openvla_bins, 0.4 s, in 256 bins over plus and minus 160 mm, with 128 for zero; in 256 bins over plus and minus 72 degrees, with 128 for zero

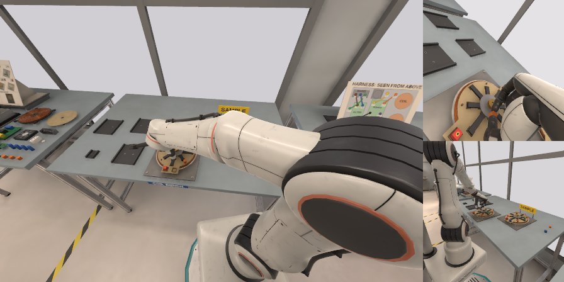R -185 59 706, 1 68 74, -14 -73 67, 1, tips 24 49 154, 26 80 156, 9 64 89, -15 60 80, -31 59 72. Base. Head -8 47. Camera 631, 0 -68 -73

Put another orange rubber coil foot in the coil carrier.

76 145 142 128 128 128 0 128 128 128 128 128 128 128 128 128 128 128 128 128 128 128 128 128 128 128 128
